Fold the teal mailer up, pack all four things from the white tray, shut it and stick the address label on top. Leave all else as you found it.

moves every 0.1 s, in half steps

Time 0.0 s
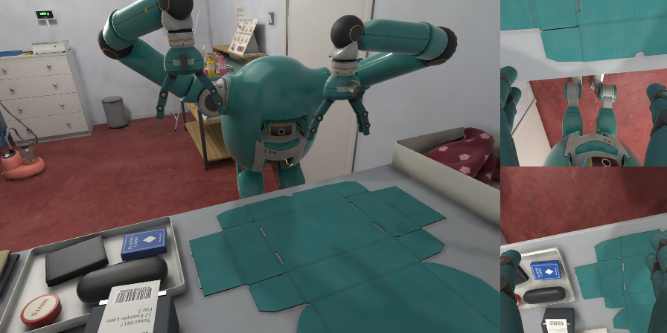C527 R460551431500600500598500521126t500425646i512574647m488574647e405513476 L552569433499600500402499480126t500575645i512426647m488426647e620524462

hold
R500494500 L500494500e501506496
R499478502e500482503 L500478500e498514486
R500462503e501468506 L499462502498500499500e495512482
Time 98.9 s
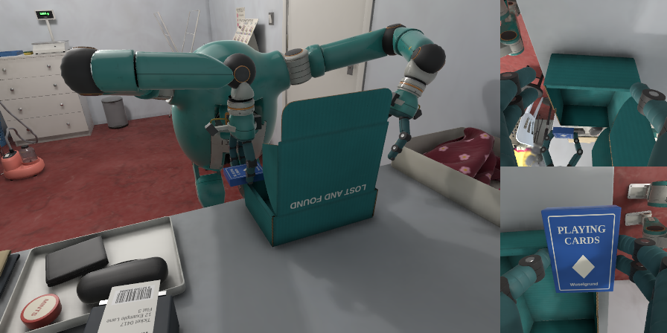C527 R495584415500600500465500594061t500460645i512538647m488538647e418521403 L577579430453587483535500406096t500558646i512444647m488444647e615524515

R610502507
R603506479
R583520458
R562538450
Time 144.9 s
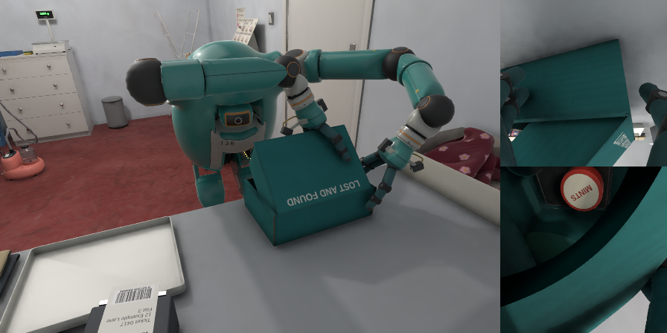C527 R547580427549587496467523591085t500434642i512534646m488540646e448528404 L563598409443582500498499400116t500567646i512434646m488434647e608538482

Rt500525503i500506500m500500501
Ri500503500m500498500
Rt500528504i500498500m500494500
Rt500534503i500492500m500488499
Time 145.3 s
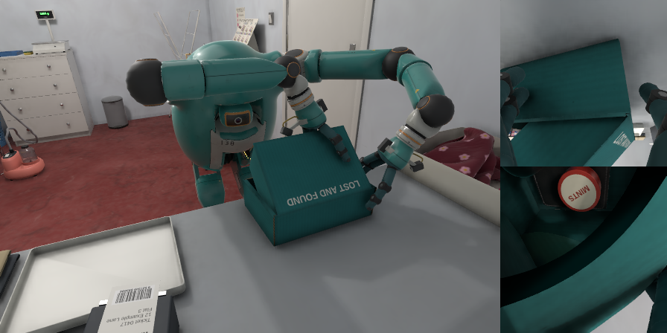C527 R547580428549587497466522592092t500434642i512540646m488545646e448528404 L563598409443582500498499400116t500567646i512434646m488434647e608538482

Rt500531503i500491500
R500524497516498511500t500512502i500497500m500496500
R499514494514494512500t500499500i500503500m500503501
R500506493512494511500t500498500i500505500m500505501
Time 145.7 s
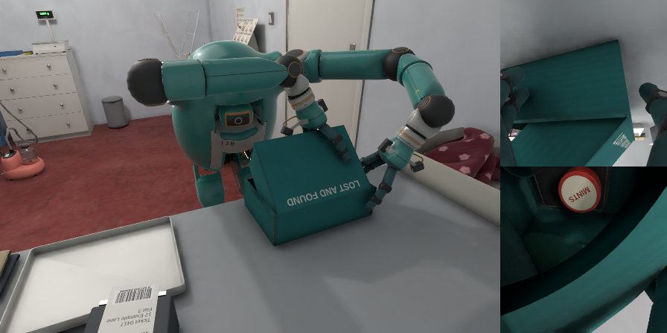C527 R547580427547588498464521591094t500431641i512540646m488544646e448528404 L564598409443582500498499400116t500567646i512434646m488434647e608538482

R503498492510496507500t500498500i500506500m500506500
R503490492t500498500i500505500m500505500
R503486492t500498502i500519500m500513500
R502484494t500500504i500521500m500512500
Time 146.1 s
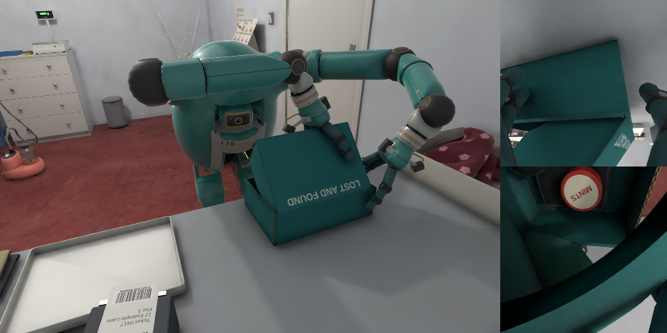C527 R547578426545589501462518591110t500427641i512553646m488554647e449528404 L564598409443582500498499400116t500567646i512434646m488434647e608538482

R501484498504500501500t500504505i500520499
R500478500506500502500t500507504i500512499
R499474502t500507502i500506499m500501500
R500468503506500502500t500510501i500502500m500499500
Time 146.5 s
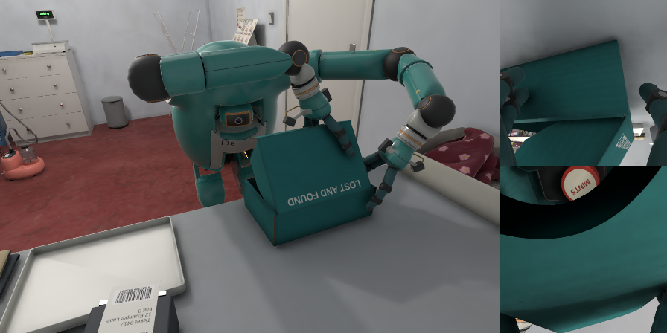C527 R547573426544590504462514592115t500433645i512569645m488560647e449526404 L564598409443582500498499400116t500567646i512434646m488434647e608538482

R500458503508500503500t500512501i500490503m500495501
R500448500509500504500i500488503
R502440497509500504500t500507501i500491502
R503430492508500503500
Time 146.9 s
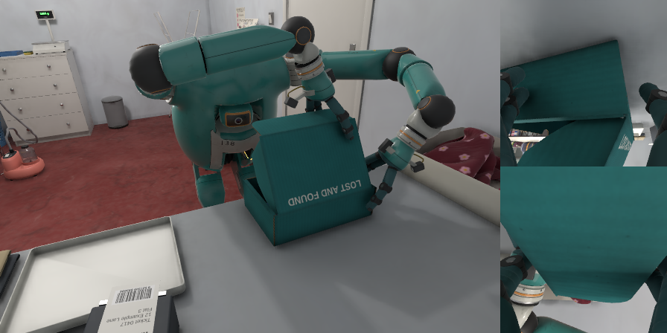C527 R547561426541591510462507592098t500443646i512559648m488556647e450522406 L564598409443582501498499400116t500567646i512434646m488434647e608538482

R505426486508500503500t500503500i500499500m500498500
R507428480509500504500t500504500i500498500m500497500
R508434479509500504500t500505500i500496500m500496500
R508446481506500502500t500501499i500497499m500496499
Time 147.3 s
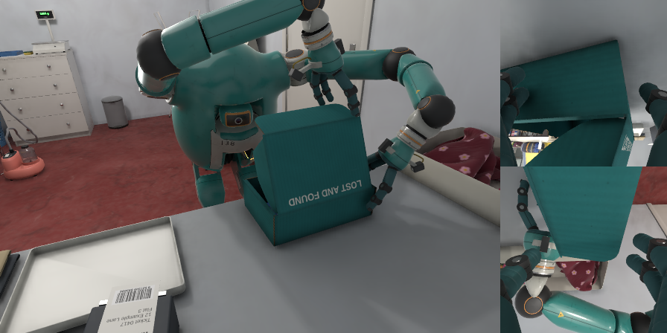C527 R549545422539591516462500592090t500447646i512557648m488552647e454516409 L564598409443582501498499400116t500567646i512434646m488434647e608538482

R506458485504500501500t500507499i500492499m500490499
R503476492t500507499i500491499
Rt500508500i500490500m500495500
R501500498500500500500t500502500i500496500m500495500
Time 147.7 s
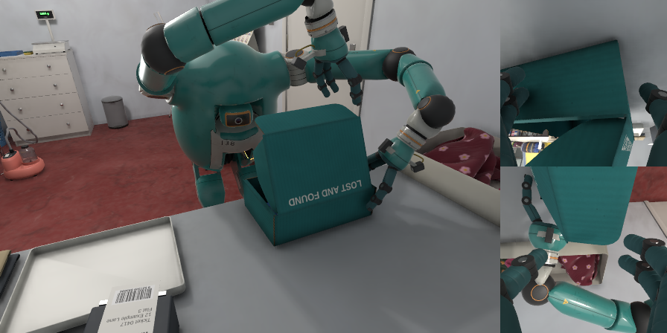C527 R549541421539591517462498592074t500455646i512547647m488544646e456514410 L564598409443582501498499400116t500567646i512434646m488434647e608538482

Rt500513499i500489500m500486499
Rt500499500i500497500m500499500
Rt500499500
hold
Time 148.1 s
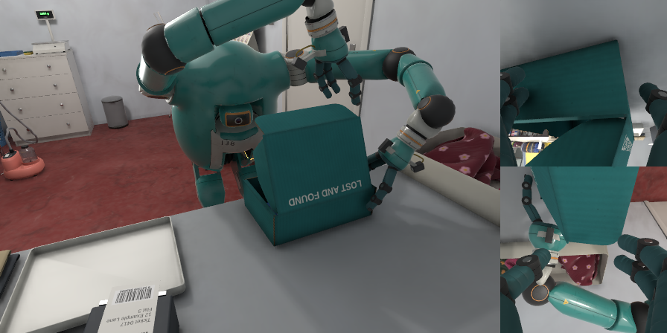C527 R549541421538591518462498592068t500456646i512542647m488541647e456514410 L564598409443582501498499400116t500567646i512434646m488434647e608538482

Rt500499500
L499500502
hold
hold
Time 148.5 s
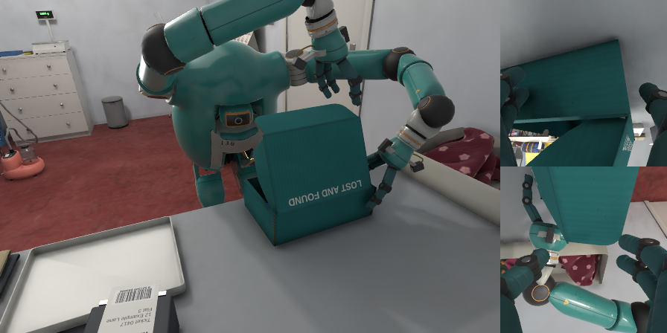C527 R549541421538591518462498592070t500456646i512543647m488542647e456514410 L564598409443582501498499400116t500567646i512434646m488434647e608538483

R503510485503500502500t500503500i500497500m500497500 L498500506500498500500
R507520473506500502500t500504500 L496500512500496500500
R508534471508500503500t500513498i500490499m500490499 L497500515500496500500
R506542477508500503500t500503500i500498500m500498500 L498500513500496500500
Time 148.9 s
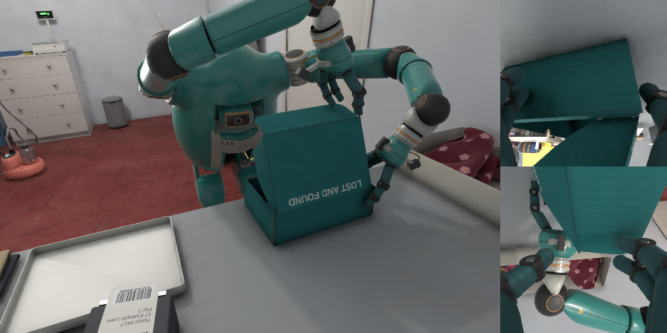C527 R551546416537590522462493592056t500464645i512537647m488537646e458517410 L563598412443582499500499400116t500567646i512434646m488434647e609537485

R498544499508500503500t500499500
R492544521509500504500
R489544529508500503500i500501500
R489546526504500501500m500501500
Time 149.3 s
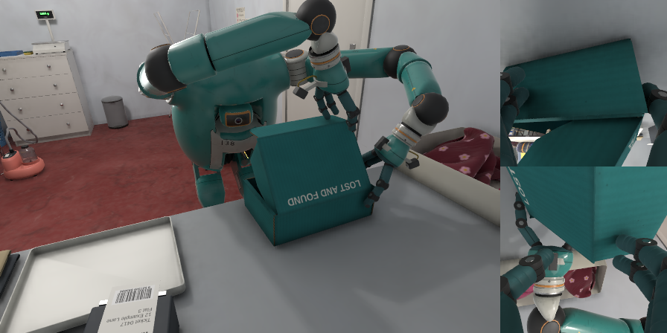C527 R549555420535590527462487592062t500460645i512541647m488538646e457523408 L563598412443582499501499400116t500567646i512434646m488434647e609537486

R491548523
R491550523
R492552519494500498500i500497500
R495554514486500495500i500496500
